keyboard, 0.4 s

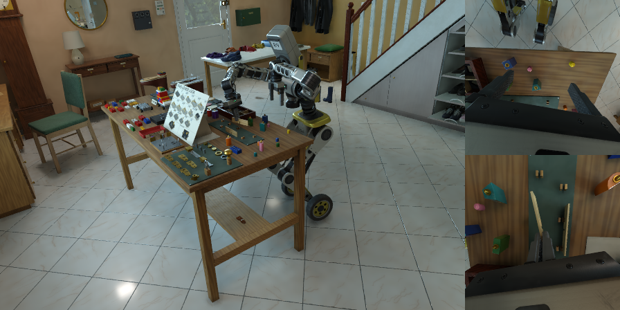R -31 722 1912, 21 96 -21, -68 -1 -73, 3. L 210 638 1933, 0 100 0, 37 0 -93, 110. Base. Camera 1609, -4 45 89, 100 8 0

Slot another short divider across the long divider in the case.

R> a32 r1 w89 q26 x3
